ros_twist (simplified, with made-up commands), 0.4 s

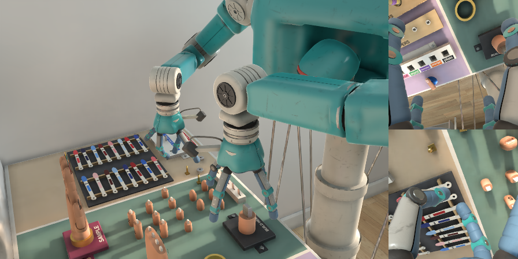R 202 -402 97, 1 -1 -100, 100 5 1, 15, tips 0 -14 123, 96 0 109, 0 14 123, -96 0 109. L 350 -46 211, 0 0 -100, 0 -100 0, 126, tips 0 73 123, 73 0 123, 0 -73 123, -73 0 123. Base. Camera 817 310 666, -62 -62 -47, -69 72 -4

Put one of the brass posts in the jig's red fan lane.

right_twist: {linear: {x: -0.037, y: 0.050, z: -0.026}, angular: {x: 0.01, y: 0.01, z: -0.03}}
right_gripper: {position: 0.015}
right_thumb: {thumb_x: 0.000, thumb_y: 0.000, thumb_z: 0.000}
right_index: {index_x: 0.000, index_y: 0.000, index_z: 0.000}
right_middle: {middle_x: 0.000, middle_y: 0.000, middle_z: 0.000}
right_ring: {ring_x: 0.000, ring_y: 0.000, ring_z: 0.000}
left_twist: {linear: {x: -0.001, y: 0.000, z: 0.001}, angular: {x: 0.00, y: 0.00, z: 0.00}}
left_gripper: {position: 0.126}
left_thumb: {thumb_x: 0.000, thumb_y: 0.000, thumb_z: 0.000}
left_index: {index_x: 0.000, index_y: 0.000, index_z: 0.000}
left_middle: {middle_x: 0.000, middle_y: 0.000, middle_z: 0.000}
left_ring: {ring_x: 0.000, ring_y: 0.000, ring_z: 0.000}
cmd_vel: {linear: {x: 0.000, y: 0.000}, angular: {z: 0.000}}
